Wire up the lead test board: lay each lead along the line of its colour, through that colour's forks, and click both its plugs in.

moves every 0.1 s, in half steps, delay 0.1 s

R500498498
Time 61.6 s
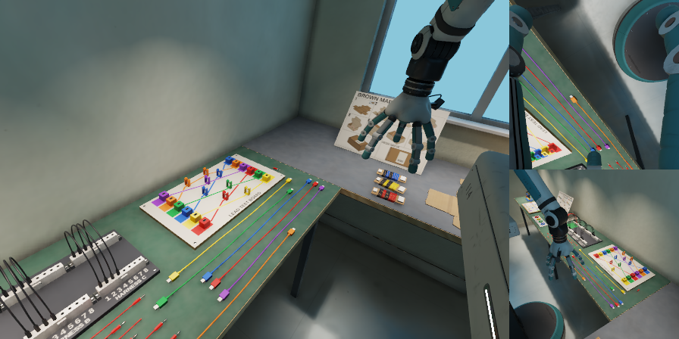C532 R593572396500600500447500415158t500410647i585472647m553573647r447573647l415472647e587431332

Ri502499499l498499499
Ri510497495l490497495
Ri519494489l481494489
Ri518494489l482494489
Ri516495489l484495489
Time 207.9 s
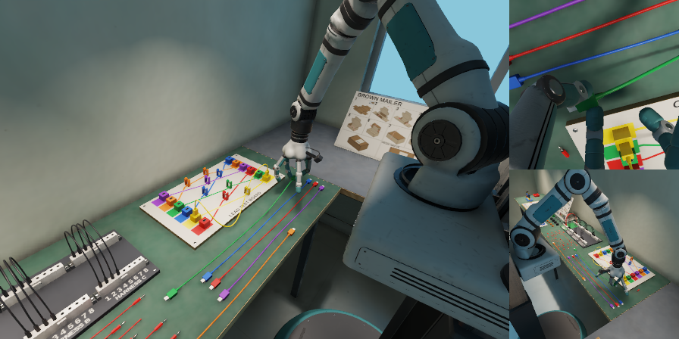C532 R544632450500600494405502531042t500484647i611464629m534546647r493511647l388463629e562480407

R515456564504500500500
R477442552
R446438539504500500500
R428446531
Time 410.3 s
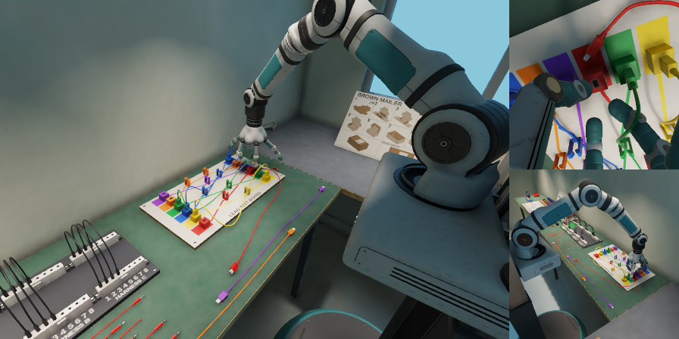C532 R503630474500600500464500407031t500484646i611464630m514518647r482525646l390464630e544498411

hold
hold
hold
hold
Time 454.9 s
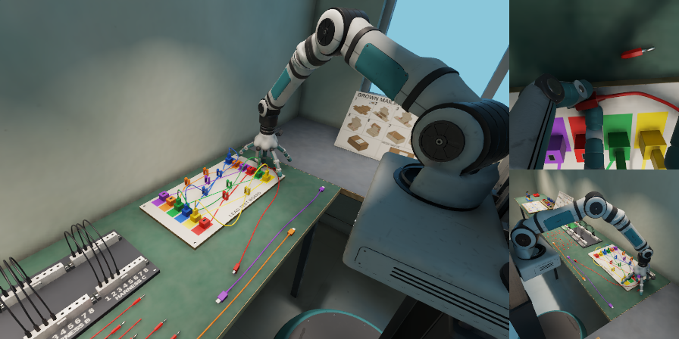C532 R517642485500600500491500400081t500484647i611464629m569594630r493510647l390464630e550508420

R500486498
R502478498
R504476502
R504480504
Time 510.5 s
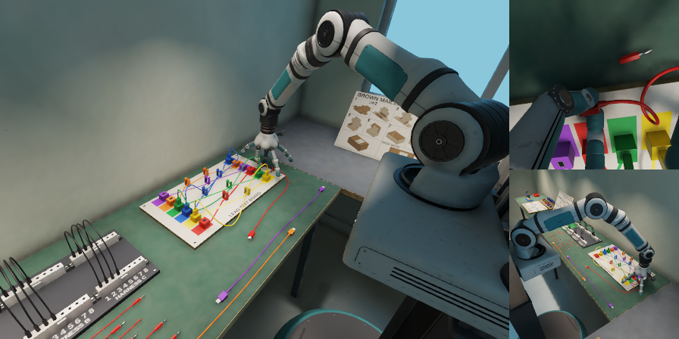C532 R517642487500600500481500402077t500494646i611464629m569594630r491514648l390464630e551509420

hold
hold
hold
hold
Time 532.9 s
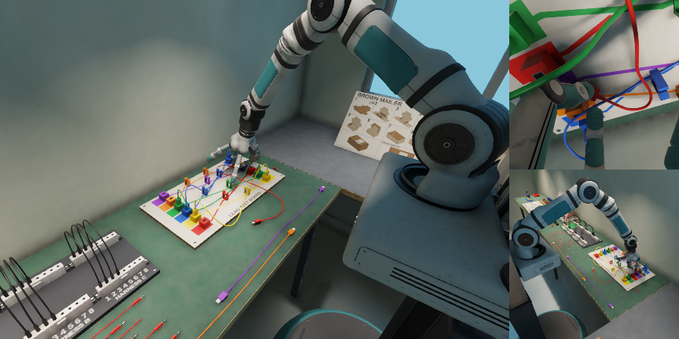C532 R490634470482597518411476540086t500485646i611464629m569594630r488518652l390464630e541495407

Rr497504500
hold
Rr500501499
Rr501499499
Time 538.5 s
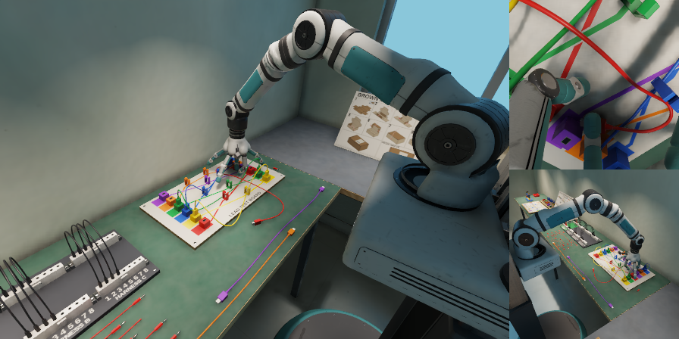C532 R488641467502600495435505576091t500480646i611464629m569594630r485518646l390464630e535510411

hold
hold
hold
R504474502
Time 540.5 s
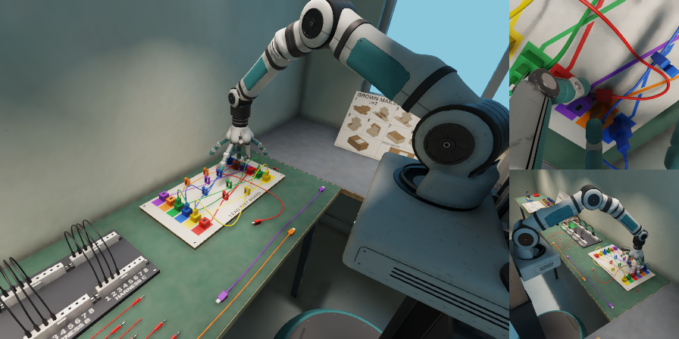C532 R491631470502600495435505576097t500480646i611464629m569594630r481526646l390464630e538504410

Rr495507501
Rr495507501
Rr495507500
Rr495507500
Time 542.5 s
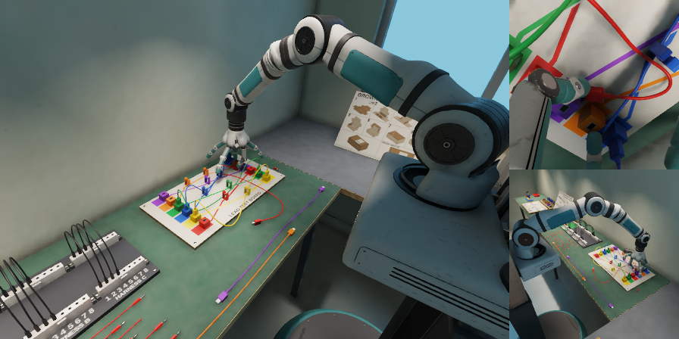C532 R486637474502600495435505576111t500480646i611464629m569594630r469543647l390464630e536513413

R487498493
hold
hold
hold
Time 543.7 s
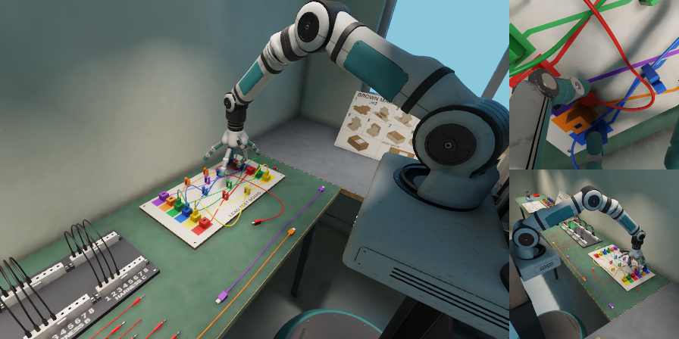C532 R486634470500600500421500561111t500480646i611464629m569594630r469543647l390464630e536506409

Rr505492500
hold
Rr505492500
Rr505493500
hold
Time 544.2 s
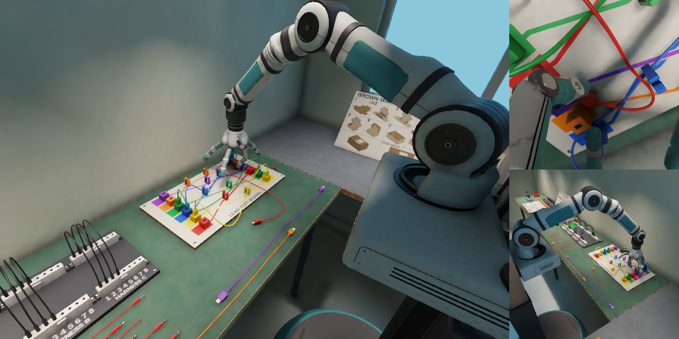C532 R486634470501600500421501561105t500480646i611464629m569594630r473536647l390464630e536506409

hold
hold
hold
hold
R501504508
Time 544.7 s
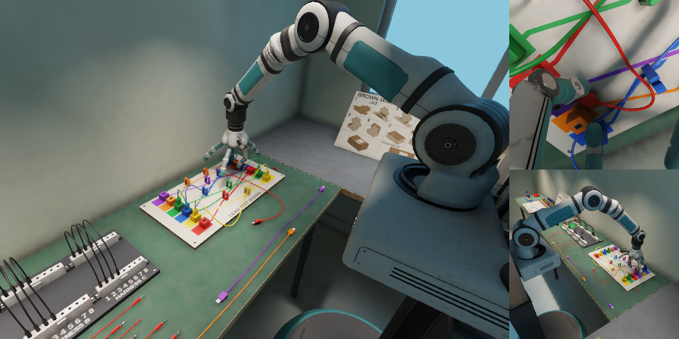C532 R486634470501600500421501561101t500480646i611464629m569594630r477531647l390464630e536506409

R503512514
R505520507500500502500
R504522496
R505522492
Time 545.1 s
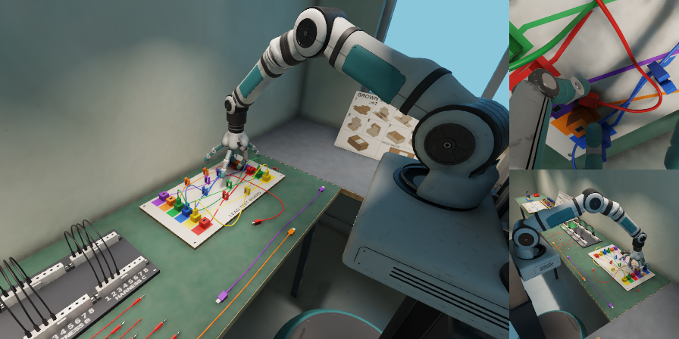C532 R486637472500600500421500561101t500480646i611464629m569594630r477531647l390464630e536509411

R503520494
R502516498
R502512498r499500500
R505508494r497501500
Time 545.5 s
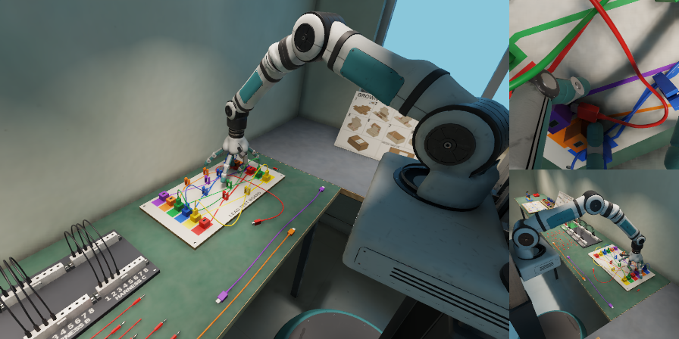C532 R487641471500600500421500561100t500480646i611464629m569594630r480531647l390464630e535511411

R505504492r494502500
R505504488500506500500r492501500
R505502486498512500500r492500500
R503502486498514500500r493497500
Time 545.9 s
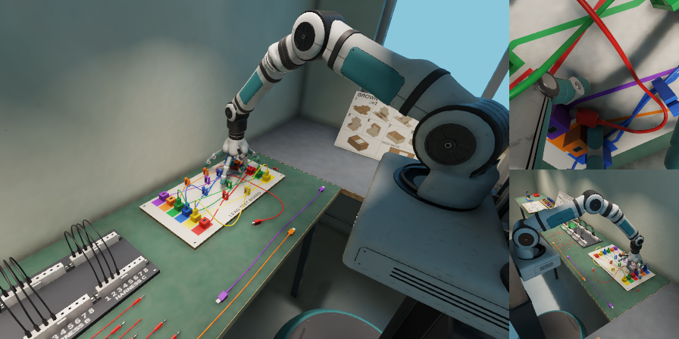C532 R487642469499600501422499563103t500480646i611464629m569594630r476534646l390464630e535510411

R503502488498514500500r495494500
R505502492498510498500r499492500
Rr501493501
R504500498498502500500r504496501
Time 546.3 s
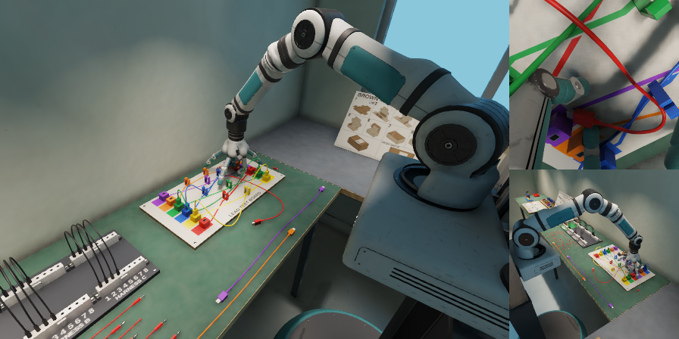C532 R487642467500600501427499568101t500480646i611464629m569594630r474530646l390464630e535509410

R504500498r506499501
Rr507503500
Rr503504499
Rr498503499
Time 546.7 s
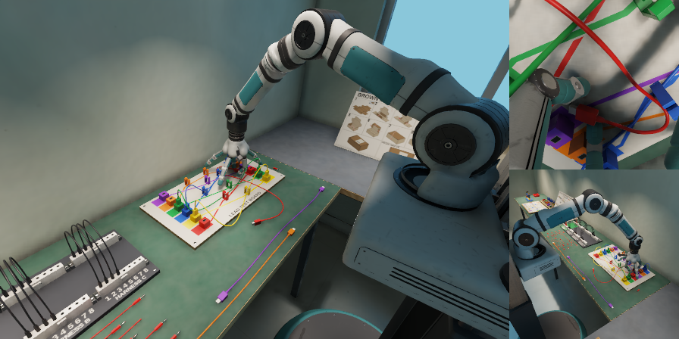C532 R487643467500600500427500569098t500480646i611464629m569594630r481529647l390464630e535510410

hold
Rr497501500
Rr503494501
Rr503494501
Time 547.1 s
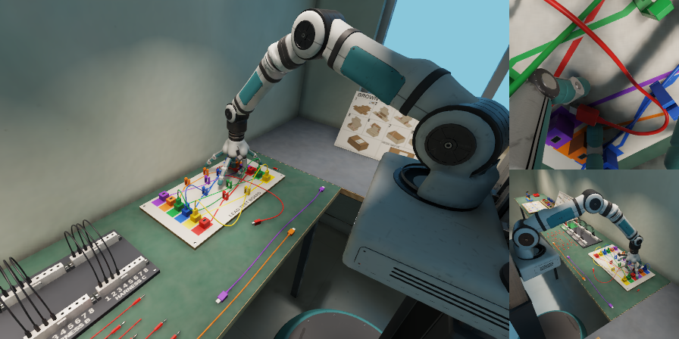C532 R487642467500600500427500569101t500480646i611464629m569594630r478531647l390464630e535510410

Rr504494500
Rr503495499
Rr502497499
hold
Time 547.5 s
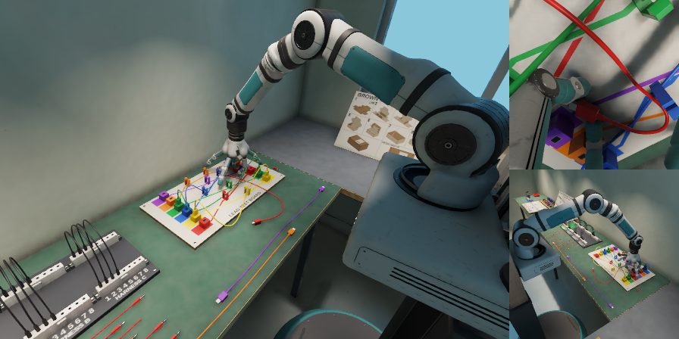C532 R487642467500600500427500569095t500480646i611464629m569594630r482524647l390464630e535510410

hold
hold
hold
hold
R502498504500512502500
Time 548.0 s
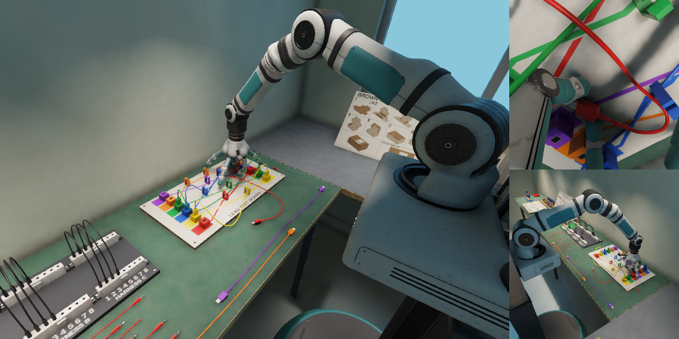C532 R487642467500600500427500569095t500480646i611464629m569594630r483523647l390464630e535510410

R499498506500524502500
R499498506500528502500
R497496506500528502500
R498496504498526502500
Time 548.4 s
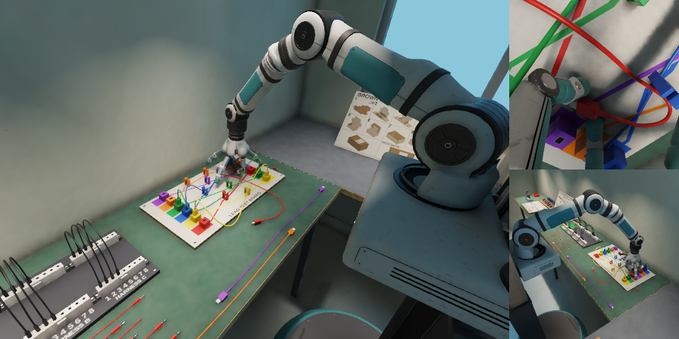C532 R486642468499600500438499578094t500480646i611464629m569594630r484523646l390464630e535510411

R500498502498522502500r496500501
R502500502500512502500r493501502
Rr490501502
Rr487503503
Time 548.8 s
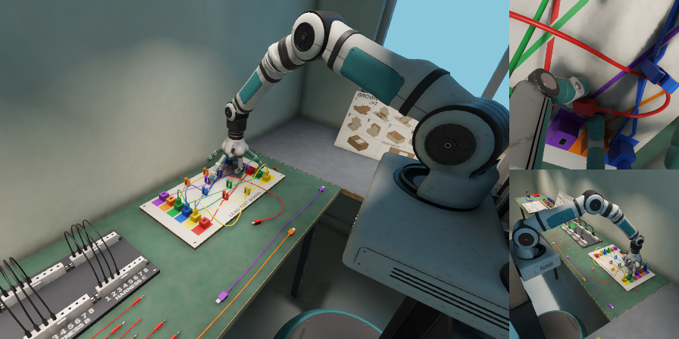C532 R485642469498600500450499587093t500480646i611464629m569594630r487522646l390464630e535511411

Rr486504503
Rr486504503
R508502499r487504502
R511502495
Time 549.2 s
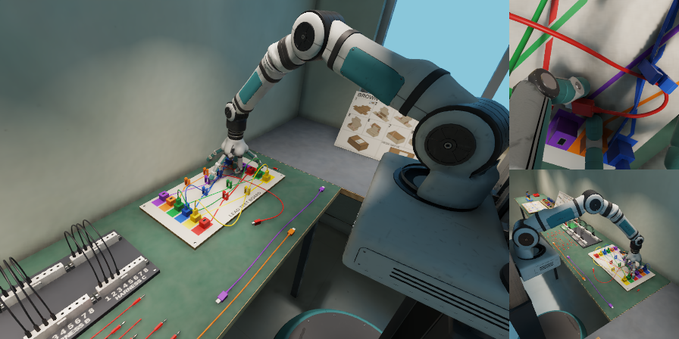C532 R485642469497600500450499587094t500480646i611464629m569594630r484522647l390464630e535510411

Rr489503501
hold
Rr494503500
Rr494503500
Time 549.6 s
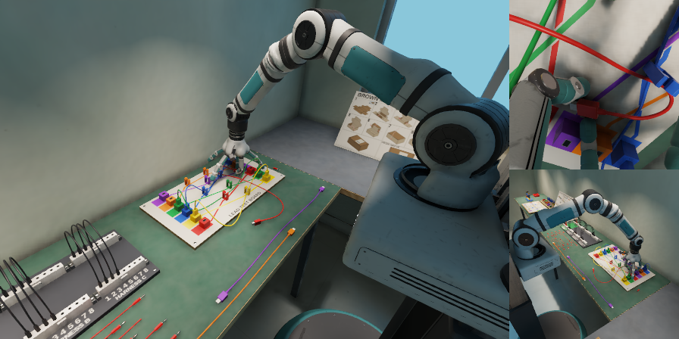C532 R486642468498600500450499587097t500480646i611464629m569594630r476522647l390464630e535510411

Rr493503501
R502496496r492503501
R503494494r492503500
R501496492r492502500
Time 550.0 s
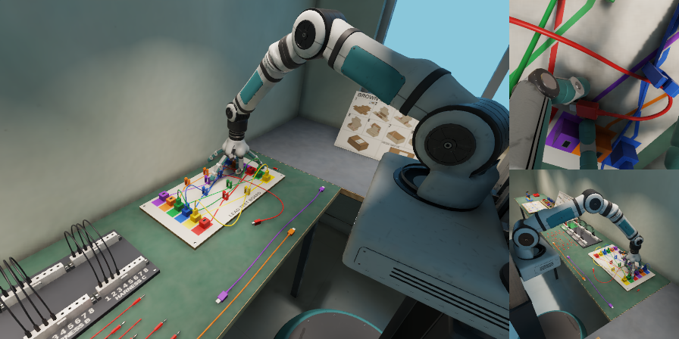C532 R486642468497600500450499587099t500480646i611464629m569594630r473524647l390464630e535509410

R501500492r492501500
Rr493500500
Rr493500499
R504498498r492501499
Rr492501499
R504498500500502500500r491501500
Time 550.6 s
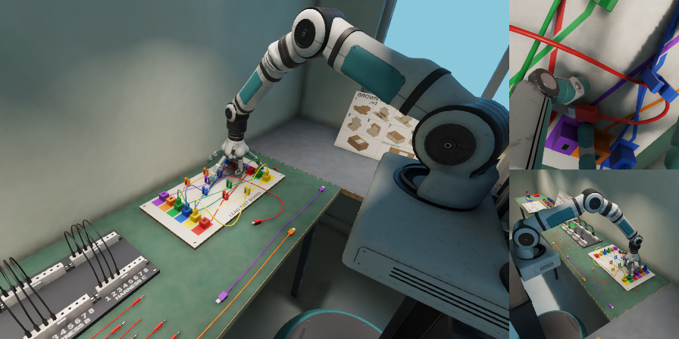C532 R486642467497600499450499587103t500480646i611464629m569594630r468528647l390464630e535509410

R506498505
R507496509r491501499
R509492509r490502499
R509490509
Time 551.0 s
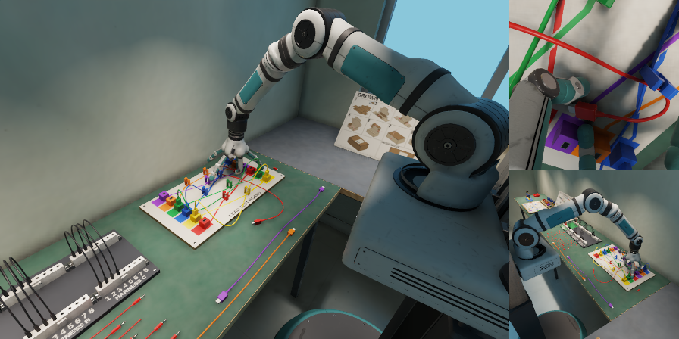C532 R486642467497600499450499587103t500480646i611464629m569594630r468528647l390464630e535509410

R507488507
R508486503
hold
Rr492499499
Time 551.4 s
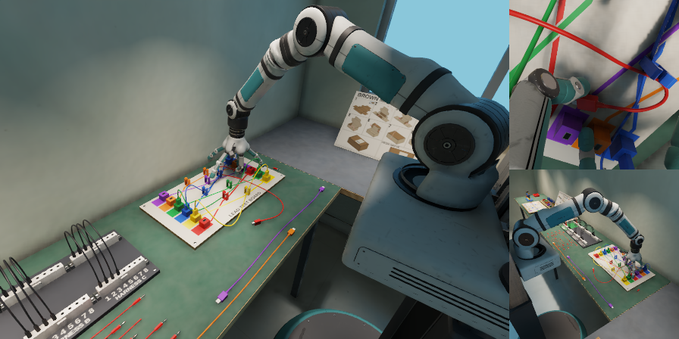C532 R486640469497600499451499587108t500480646i611464629m569594630r464533647l390464630e536508410

R504498498r493499499
Rr492499499
Rr492500499
R500492500
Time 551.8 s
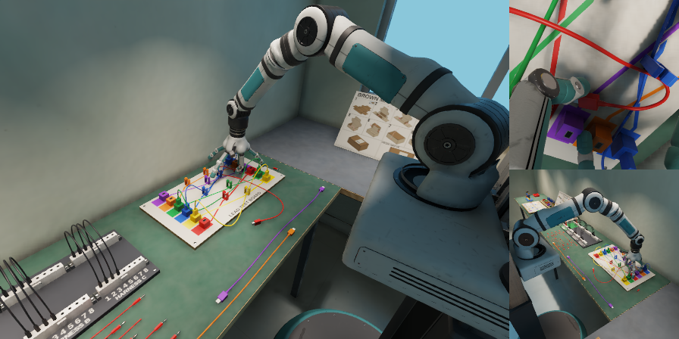C532 R487640469497600499451499587111t500480646i611464629m569594630r460535647l390464630e536508410

R498486502r493500498
R498480502r494500498
R498478502r495502499
R500478500
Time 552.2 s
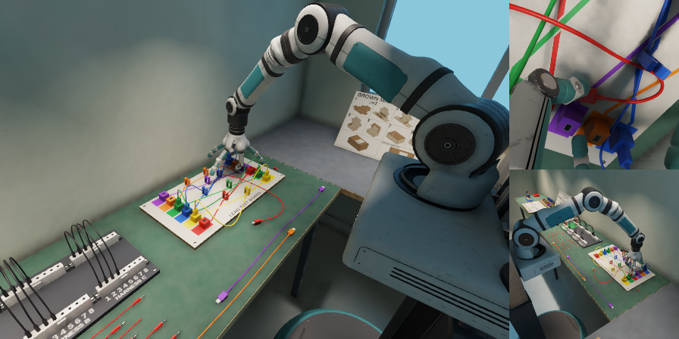C532 R486637469497600499451499587115t500480646i611464629m569594630r452535645l390464630e536507410

R504484496r498501500
R504490496
hold
hold
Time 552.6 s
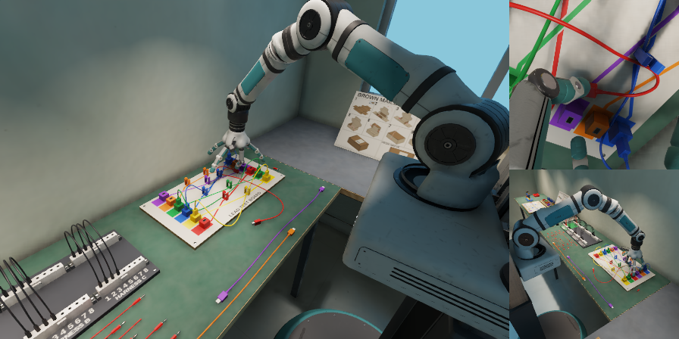C532 R486634469497600499451499587116t500480646i611464629m569594630r450536645l390464630e537505409

hold
Rr512498502
Rr510501504
Rr510501504
Rr510501503
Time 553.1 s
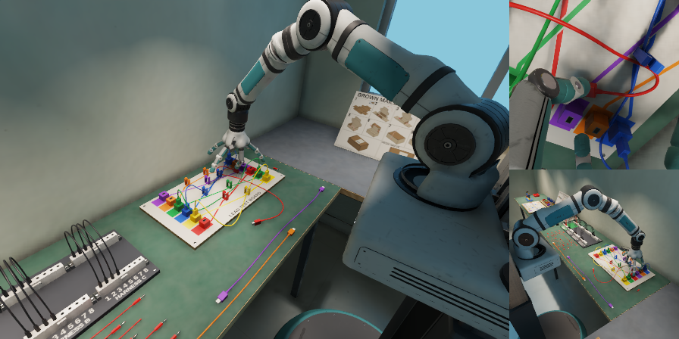C532 R486634469498600499451499587112t500480646i611464629m569594630r458536647l390464630e537505409

Rr511500502
Rr511498501
Rr509496500
Rr507494500
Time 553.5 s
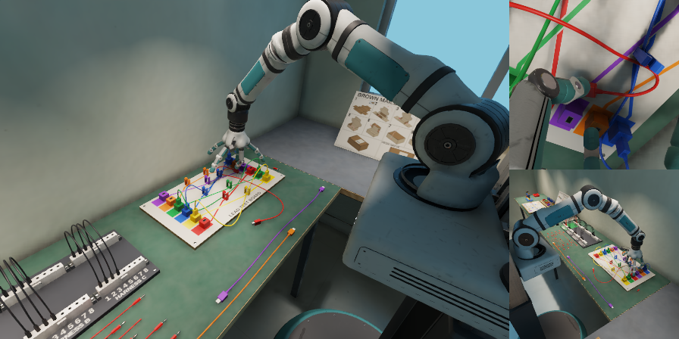C532 R486634469497600499451499587108t500480646i611464629m569594630r470538650l390464630e537505409

Rr506493499
Rr505493499
Rr505493499
Rr505493499
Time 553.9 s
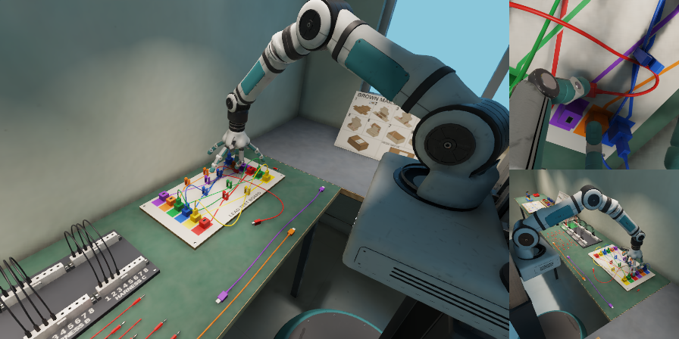C532 R486634469497600499451499587101t500480646i611464629m569594630r478531649l390464630e537505409

R502500498r505493499
R502508500500496498500r505493499
R500516504500494498500r505493498
R500520504502494498500r505494498
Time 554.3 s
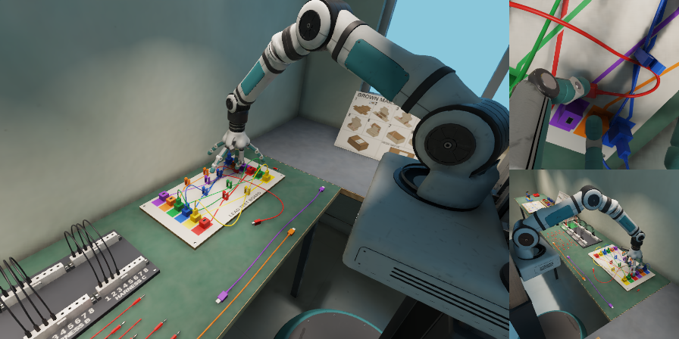C532 R486635469498600499450500587094t500480646i611464629m569594630r483522648l390464630e536505409

R502518502502496498500
R500506502500498498500
R502500500
hold
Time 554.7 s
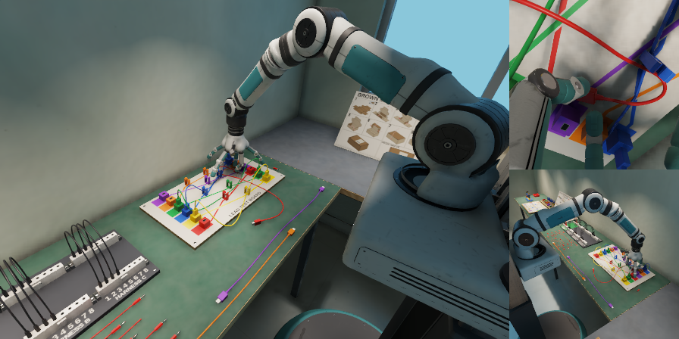C532 R486638470500600500447500585089t500480646i611464629m569594630r488517647l390464630e535509410

hold
R502504500
R502510500
R502512498
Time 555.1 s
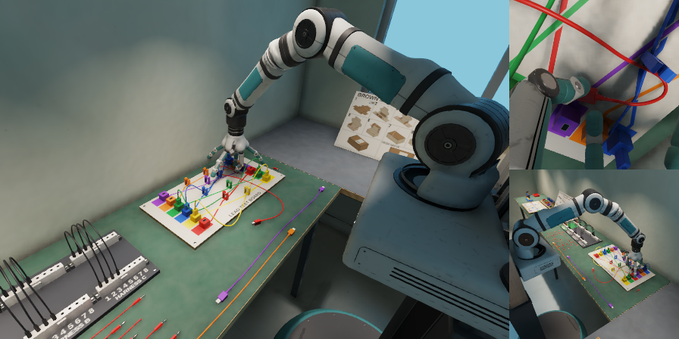C532 R486639470500600500447500585089t500480646i611464629m569594630r488517647l390464630e535509410

R500510498
R500508496
R502506496
R502502496
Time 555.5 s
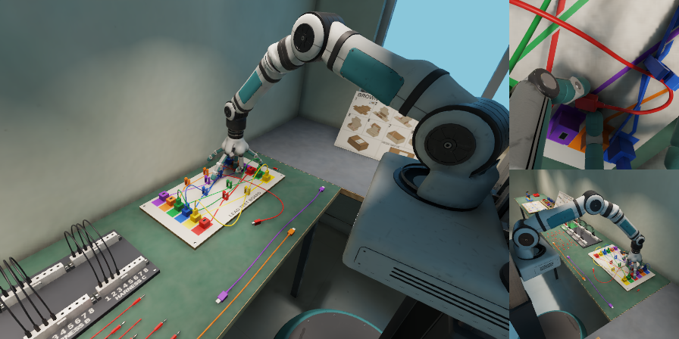C532 R486642470500600500447500585089t500480646i611464629m569594630r488517647l390464630e535511411

R502500496
hold
hold
hold
R498498500
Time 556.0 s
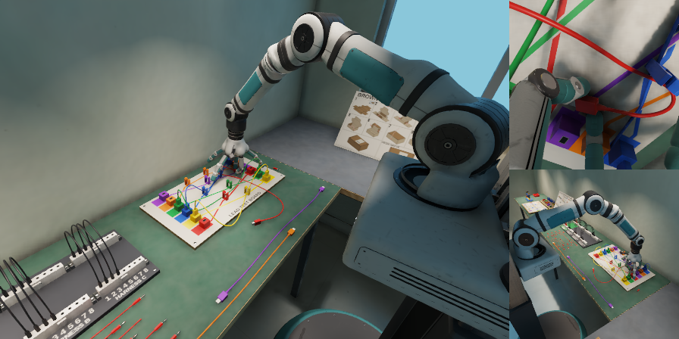C532 R486642469500600500447500585089t500480646i611464629m569594630r488517646l390464630e535511411

hold
hold
hold
Rt500504501r503495500
hold
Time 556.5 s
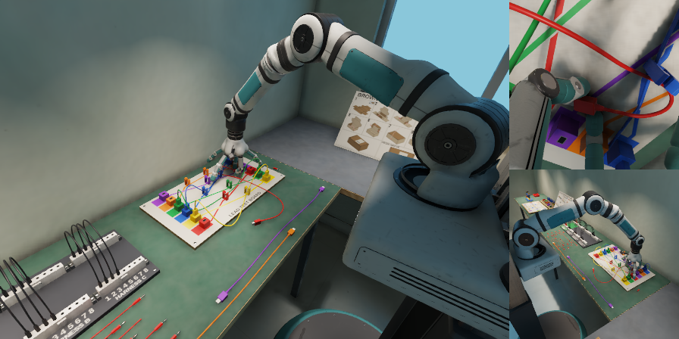C532 R486642469500600500447500585089t500480646i611464629m569594630r488517646l390464630e534512411

Rt500503500
Rr503496500
Rt500502499r503496500
Rt500503499r503495500
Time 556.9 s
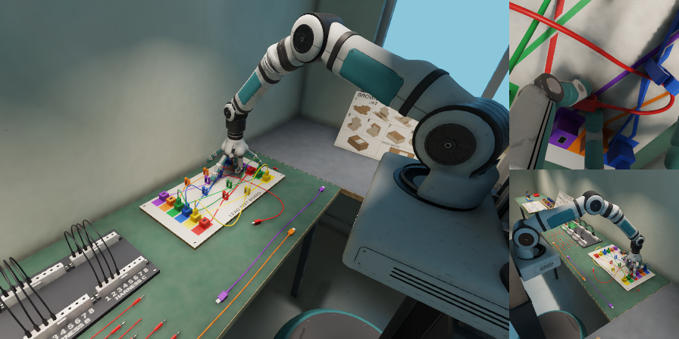C532 R486642469500600500447500585084t500483647i611464629m569594630r491513647l390464630e534512411

Rt500504498r503495499
Rr504492497
R500500498t500504497r504491495
Rr502493496
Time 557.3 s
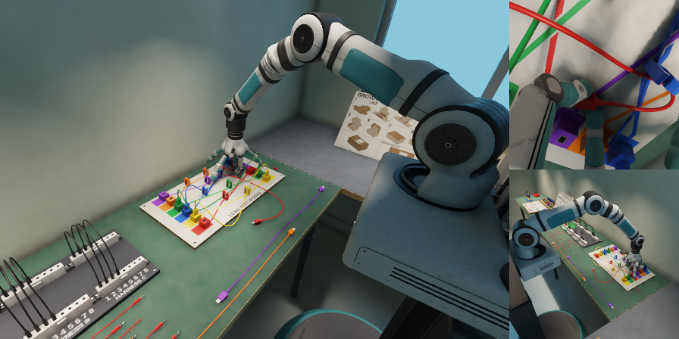C532 R486642469500600500447500585082t500484647i611464629m569594630r492512649l390464630e534511411

hold
hold
R502496498t500501501r500499499
Rr499498498
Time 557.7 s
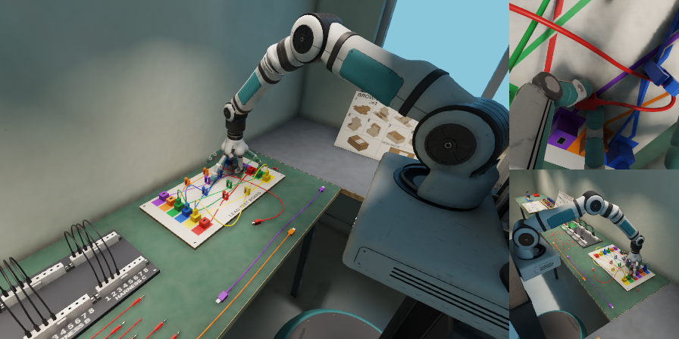C532 R486643469500600500447500585082t500483646i611464629m569594630r493511648l390464630e534512411

R502496500t500503502
Rt500504500r499496497
Rt500505498r501495497
Rt500506495r502493496
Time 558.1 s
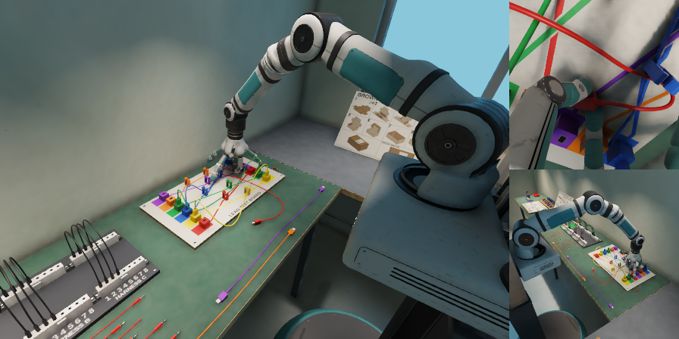C532 R486642469500600500447500585083t500483649i611464629m569594630r491512647l390464630e534511411

Rt500513494r506491497
Rt500518493r509488491
Rt500514496
Rt500514496
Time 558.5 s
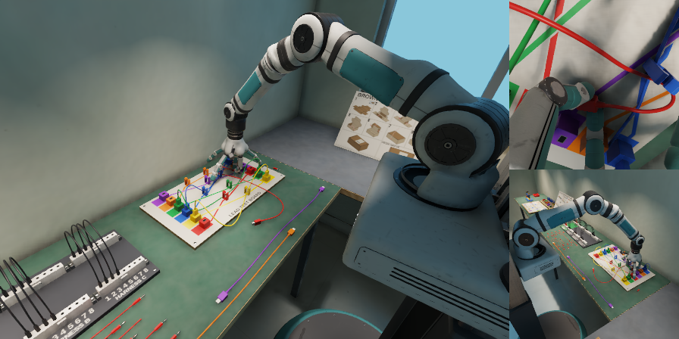C532 R486642469500600500447500585081t500488647i611464629m569594630r493514648l390464630e535511411

Rt500516494
Rt500516492
Rt500516489
hold
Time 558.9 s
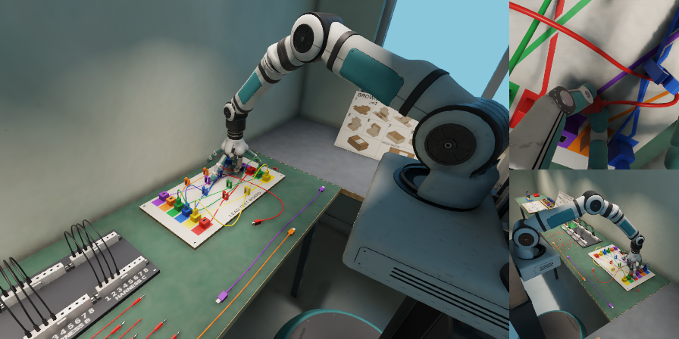C532 R486642469500600500447500585080t500490649i611464629m569594630r495516647l390464630e535511411

hold
hold
hold
R502480498500486504500
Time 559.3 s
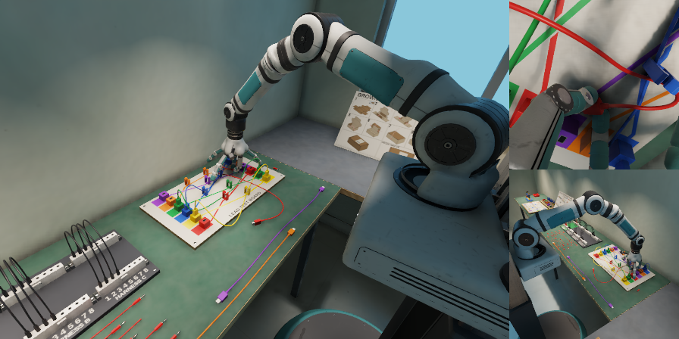C532 R486642469500600500447500585080t500492646i611464629m569594630r496518647l390464630e535511411

R502464498497470508500
R504466500495462510500
R506478501495458510500
R512484501493454509500
